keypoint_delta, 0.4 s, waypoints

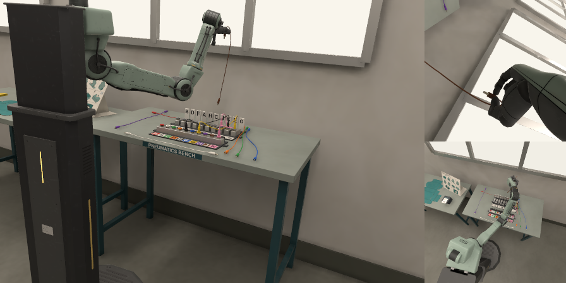R 71 -4 1857, 71 17 68, -68 -9 73, 0, tips 22 44 128, 27 69 131, 8 54 76, -13 52 67. Base. Camera 1400, 2 31 95, 100 -7 0

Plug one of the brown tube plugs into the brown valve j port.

R501501501500500500500500500t504517490i500485490m500500500r500499501 B450500500
